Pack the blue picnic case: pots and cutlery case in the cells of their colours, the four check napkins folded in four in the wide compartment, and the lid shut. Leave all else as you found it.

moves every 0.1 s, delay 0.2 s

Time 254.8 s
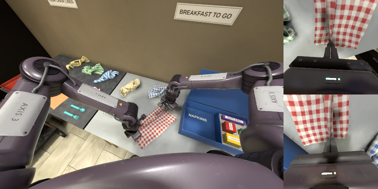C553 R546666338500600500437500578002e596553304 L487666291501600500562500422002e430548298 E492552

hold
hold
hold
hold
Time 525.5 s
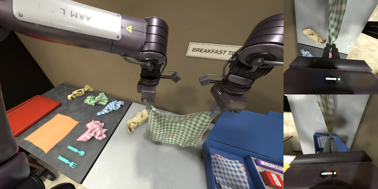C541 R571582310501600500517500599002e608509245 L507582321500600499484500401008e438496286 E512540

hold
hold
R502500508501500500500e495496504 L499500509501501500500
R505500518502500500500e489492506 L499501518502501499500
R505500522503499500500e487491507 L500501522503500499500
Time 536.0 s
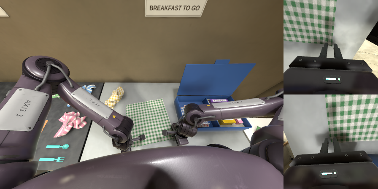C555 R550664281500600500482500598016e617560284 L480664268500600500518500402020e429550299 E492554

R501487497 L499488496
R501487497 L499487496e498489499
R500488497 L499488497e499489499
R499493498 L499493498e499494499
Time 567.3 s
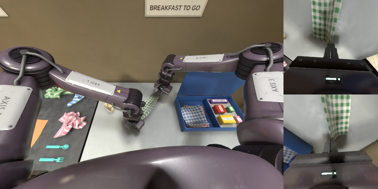C555 R533647352497600502421496561002e587544309 L488647294496600503579504439002e427542297 E492554

R488480507502500502500 L488480508502500502500
R487479508502500502500 L487480508502500502500
R487479508502500502500 L486480509502500503500e493484494
R486478509502500503500 L486479510502500503500e497476492
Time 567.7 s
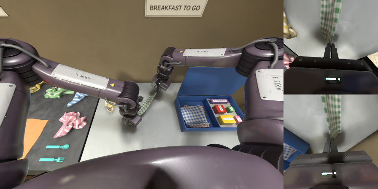C555 R528639356494600505421492561002e586541309 L483639298494600505579507439002e422536295 E492554

R487479509502500503500 L487479510502500503500e498472490
R487479509502500503500 L487479509502500503500e496477490
R486480510502500503500 L486480509502500503500e494484491
R485483510502500502500 L486483510502500502500e495483491
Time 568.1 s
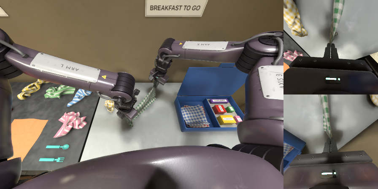C555 R522630360490599508421487561002e584538310 L478629303490599508578513439002e420526291 E492554

R484487510502500502500 L485488510502500502500e497482490
R484491511502500502500 L484492511e495487491
R484496511 L484496511501500501500
R484497511501500501500 L483497512501499502500
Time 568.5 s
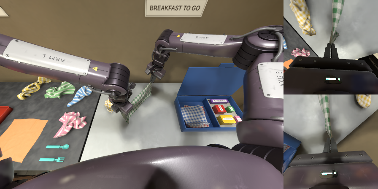C555 R516622365486599510422483560002e581535311 L471622308486599511578517439002e418518287 E492554

R484498511502500501500 L483498512501500502500
R485498510 L485498510501500501500
R491498505501500501500 L491499505
R497499501 L497499501
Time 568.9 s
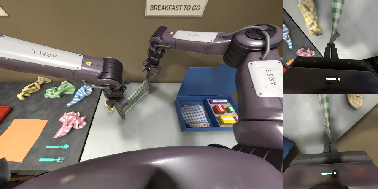C555 R509621370485598512422480560002e574536313 L464621313484598511577520440002e415516284 E492554

R501499499
hold
hold
hold
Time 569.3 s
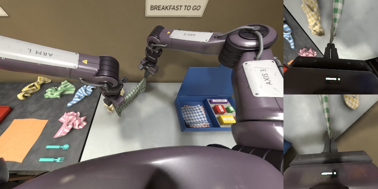C555 R506621372484598513422479560002e571536313 L462621315484598512578520440002e413516283 E492554

hold
hold
hold
hold
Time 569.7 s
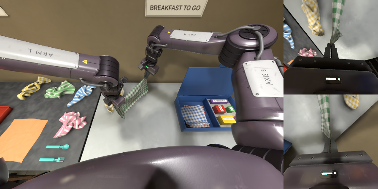C555 R506621372484598513422479560002e571536313 L462621315484598512578520440002e413516283 E492554

hold
hold
hold
hold
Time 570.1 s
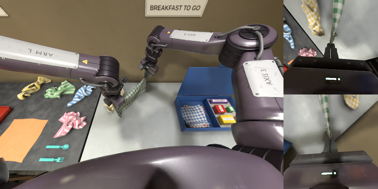C555 R506621372484598513422479560002e571536313 L462621315484598512578520440002e413516283 E492554

hold
hold
hold
hold
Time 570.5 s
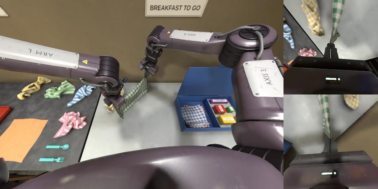C555 R506621372484598513422479560002e571536313 L462621315484598512578520440002e413516283 E492554

hold
hold
hold
hold
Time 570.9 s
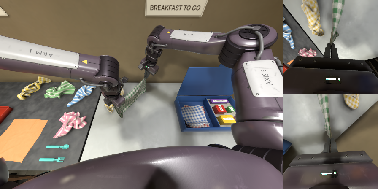C555 R506621372484598513422479560002e571536313 L462621315484598512578520440002e413516283 E492554

hold
hold
hold
hold
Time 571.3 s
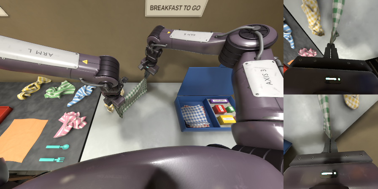C555 R506621372484598513422479560002e571536313 L462621315484598512578520440002e413516283 E492554

hold
hold
hold
hold
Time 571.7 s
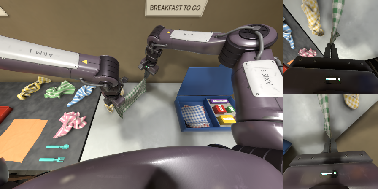C555 R506621372484598513422479560002e571536313 L462621315484598512578520440002e413516283 E492554

hold
hold
hold
hold
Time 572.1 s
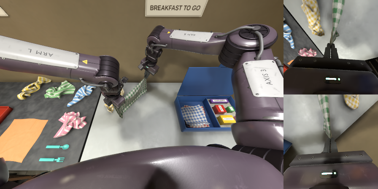C555 R506621372484598513422479560002e571536313 L462621315484598512578520440002e413516283 E492554

hold
hold
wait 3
R493500497499500499500 L493501496
R486501495 L486502494
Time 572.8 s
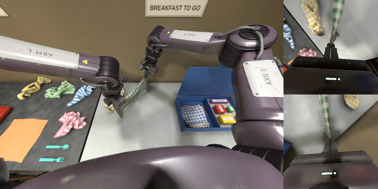C555 R506621372484598513422479560002e571536313 L462621315484598512578520440002e413516283 E492554

R482502493 L483502493500500499500
R483502494500500499500 L483501493
R484501494499500499500 L484501493500500499500
R484502494 L485502493
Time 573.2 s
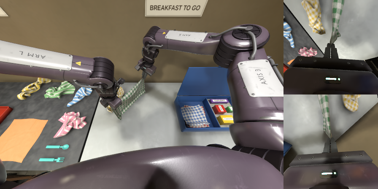C555 R502621371485598512422481560002e567536314 L457622313484598512578519440002e408517281 E492554

R486503494499500500500 L486503494499500499500e488501492
R489504495 L488504495
R493508496 L493508496
R497511497 L497511496
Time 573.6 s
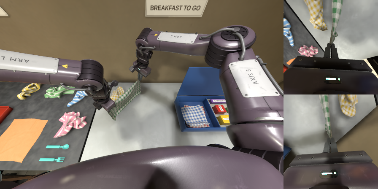C555 R495623369486598510422483560002e561537315 L450623311486598511578518440002e402518277 E492554

R501512497500500500500 L501512497
R504512496 L504512497
R508509494 L508509494
R512506491 L511506491501500501500
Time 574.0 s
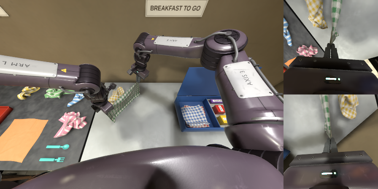C555 R493628368486599510422483560002e559540316 L448628309486598511578517440002e400520277 E492554

R513504488501500501500e515498498 L513504489
R514503488e517497497 L514503488
R515502488e518501497 L514503488501500500500
R514503488500500501500 L514503488501500501500
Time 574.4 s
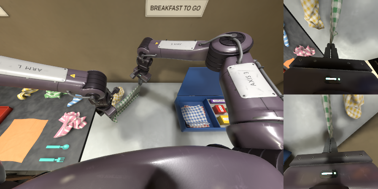C555 R497631364486598511422482560002e565540315 L452631306485598511578519440002e404522281 E492554

R514503489 L514503488
R514503489501500501500 L514503488
R513502488 L514503489501500500500e516499508
R513503487 L513503489501500501500e517500509
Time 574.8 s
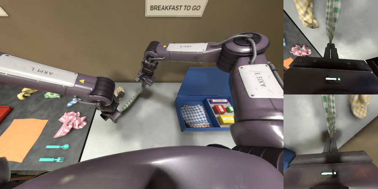C555 R503632360484598511422481560002e574541314 L458633301484598512578520440002e409523285 E492554

R513503489 L512503488
R513503489 L512503489
R512503489 L512503490
R511503490 L512503489
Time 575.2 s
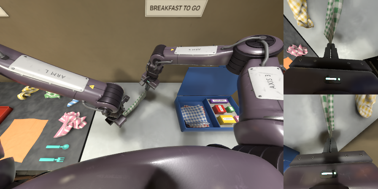C555 R509634355484598512422480560002e581541312 L464634297483598513577521440002e416523289 E492554

R511503490 L512503489
R512503489 L512504489
R512503489 L512504489
R511503490 L511503490
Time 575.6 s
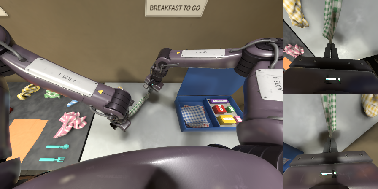C555 R514636351484598512422480560002e587542309 L470636293483598513577521440002e423525292 E492554

R506501494 L506501494
R501500497
R499499499
hold
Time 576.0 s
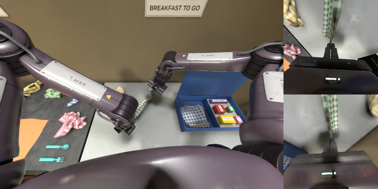C555 R519637347484598512422480560002e591543307 L474637289483598513577521440002e428527294 E492554

hold
hold
hold
hold
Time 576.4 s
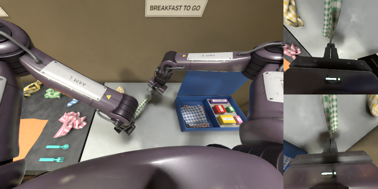C555 R519637347484598512422480560002e592543307 L474637289484598513577521440002e428527294 E492554

R504505496 L504505496499500499500
R508510492499500498500 L508511492499500498500
R510512490498500498500 L510513491499500498500
R510512490498500498500 L510512491498500498500
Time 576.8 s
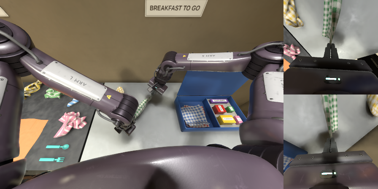C555 R520638347484598512422480560002e592543307 L475638289484598512578520440002e428528295 E492554

R509512491499500498500 L509512491498500498500e505508504
R509512491499500498500 L509512491499500497500e507508503
R509512491498500498500 L509512491499500497500
R509512491498500498500 L509512491498500498500
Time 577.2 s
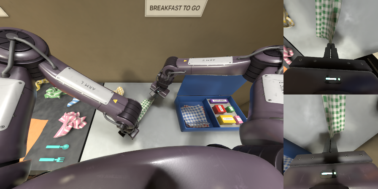C555 R524644343487599509422484560002e593545306 L479644285487599510578516440002e432533297 E492554

R509512491499500497500 L509512491498500498500
R509512491499500497500e499501501 L509512491498500498500
R509511491499500498500 L509512491499500497500
R509511491498500498500 L509511491499500497500
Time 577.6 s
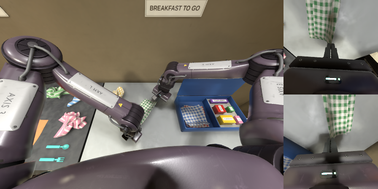C555 R528650340491599507421488561002e594548306 L484650282491599507579512439002e435538298 E492554

R510512491498500498500 L510511491498500498500
R509512491499500498500 L510512491498500498500
R509511491499500498500 L509512491499500498500e502518501
R510511491498500498500e500505500 L509512491499500498500e498524501
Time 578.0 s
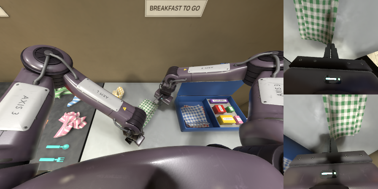C555 R533656336494600504421493561002e595549305 L489656278494600504579507439002e438544300 E492554

R510511491498500498500e498503501 L509512491498500497500e497520500
R508511492499500498500 L509512491498500497500e500515500
R509513491499500497500 L509512491499500498500e501520499
R509511492499500498500 L509510492499500498500e497523498
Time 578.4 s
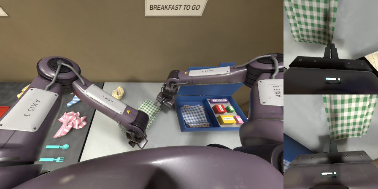C555 R537660333497600502421496561002e596550305 L493661275498600502579503439002e439552300 E492554

R505506494499500499500 L505507495e497516498
L501502497
hold
hold
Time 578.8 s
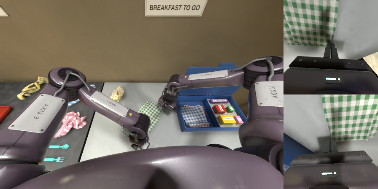C555 R541665330499600500421499561002e596552305 L497665272500600500579500439002e439560299 E492554

R499499499500500500514 L499499499500500500514
hold
hold
hold
hold
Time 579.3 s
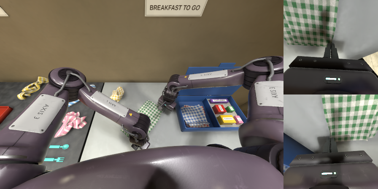C555 R541665330499600500421500561002e596552305 L497665272500600500579500439002e439560299 E492554

hold
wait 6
R504499496 L504499496
R508498492 L508499493
R509497491 L509498492
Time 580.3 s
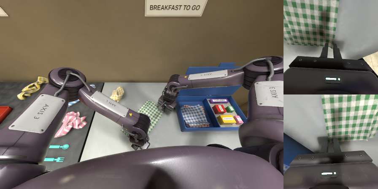C555 R541665330499600500421500561016e596552305 L497665272500600500579500439016e439560299 E492554

R508496492500499499500e508503494 L507496493
R505493494e508504494 L504493495
R502490496500500500500e506501495 L502490497
R501488498e504499496 L500488498
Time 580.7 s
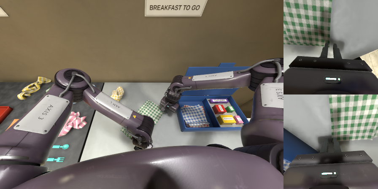C555 R545664327500600500421500561016e600552302 L500664269500600500579500439016e443561300 E492554

R500487499e503495498 L500488498
R499486499e501495499 L499487499
R498487499 L498487500
R496487501 L496487501
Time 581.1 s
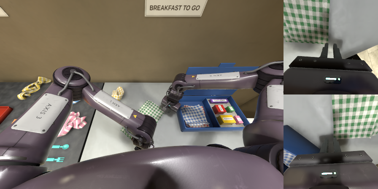C555 R546660326500600500420500561016e603552300 L501660268500600500579500439016e443559300 E492554

R494486503 L495487503
R493487504 L493488504
R493487504 L493488504
R493487504 L493488504
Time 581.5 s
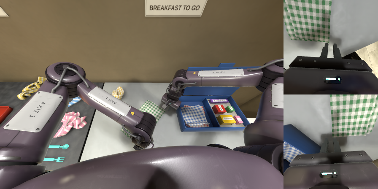C555 R544654327500600500421500561016e603550299 L500654270500600500579500439016e440555300 E492554

R492487504 L493487504
R493487504 L493487504
R492487504 L492488504
R492487505e490489506 L492488504
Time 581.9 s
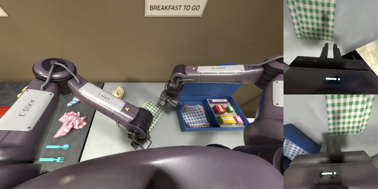C555 R542649329500600500421500561016e602548301 L497649272500600500579500439016e436551300 E492554

R493488504e492488505 L493488504
R495492502 L495493502
hold
hold
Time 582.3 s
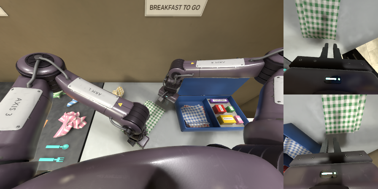C555 R539643332500600500421500561016e599543302 L494643274500600500579500439016e431547299 E492554

hold
hold
hold
R500499492500507500530 L494499508500507500538
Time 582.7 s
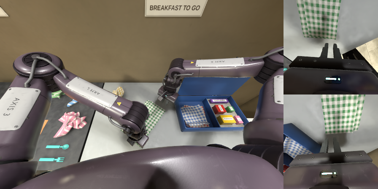C555 R538643332500600500421500561016e599543303 L494643274500600500579500439016e431547299 E492554

R501499485500515500500 L490499518500515500500
R502499483500517500500 L488499522500517499500e483489494
R501499483500517500500 L488499522500517500500
R501499483500517499500 L489499522500517500500
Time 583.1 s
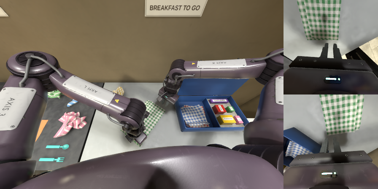C555 R539643329500600500428500569020e600544301 L492643278500600500572500430022e427546298 E492554

R501499483500517499500 L489499521500516500500
R501499483500517500500e503501497 L489500521500516500500
R499500483500517500500e503500498 L491500521501517500500
R495501484500517500500e499503501 L494501521501517500500
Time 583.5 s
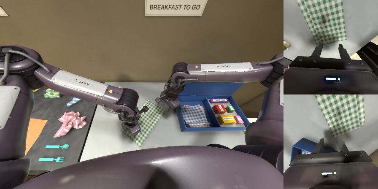C555 R540642322500600500449500586046e603545299 L487642289500600499552500414054e421541296 E492554

R492502484500517500500e497504503 L497501520500518500500
R490501485500518500500e495502505 L499501520500518500500
R489501486500518500500 L501502519500518500500
R488502485500518500500 L502503519501518499500
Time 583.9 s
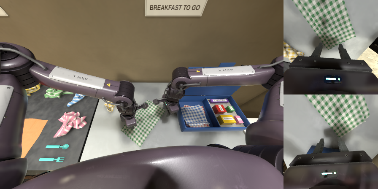C555 R538643315500600500473500596046e604546299 L484643299500600500527500404054e419539295 E492554

R488503485500518500500 L502503519501518499500
R488503486500517500500 L502502518500518500500
R488502487500517500500 L502502517500518500500
R488503489500517500500 L504503514501517500500
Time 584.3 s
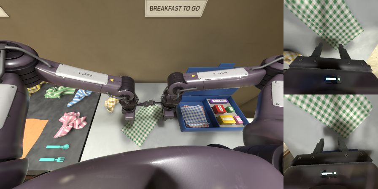C555 R534645309500600500501500600046e601549301 L485645308501600500499500400054e422538295 E492554

R488504492500516500500 L506504511501516500500
R487505493500516500500 L507505509500515500500
R487505494500516500500 L508505508500515500500
R486505494500515500500e484502509 L508505508501516500500e514497502
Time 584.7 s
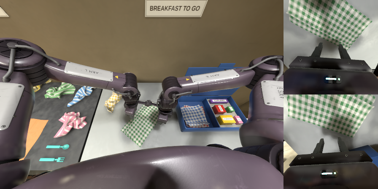C555 R528647304500600500527500596046e597552305 L487647315500600500473500404054e426538297 E492554

R486505494500515500500e483497510 L508505508501516500500
R487504494501516500500e482495509 L508504508500515500500
R487504494501515500500 L507504507500514500500
R492502496500509500500 L504502504500509499500
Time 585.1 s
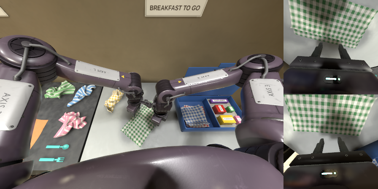C555 R523649302500600500549500587046e590552308 L491649319500600500450500413054e433537298 E492554

hold
hold
hold
hold
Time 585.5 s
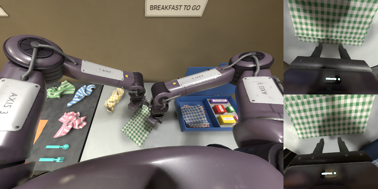C555 R519650301500600500561500579046e586552310 L493650321501600500439500421054e436537298 E492554

R499508500 L499508499
R499516500 L499516500
R500518499 L499519500501500501500
R500518500 L499518500
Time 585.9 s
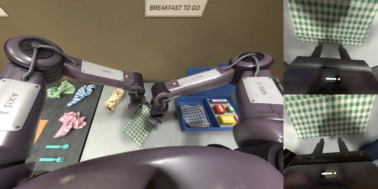C555 R519652301500600500561500579046e585553311 L493651321501600500439500421054e436538299 E492554

R500518499 L499518499
R500518499 L499518499500499500500
R499518499e495508501 L499518499
R499516499 L499516500
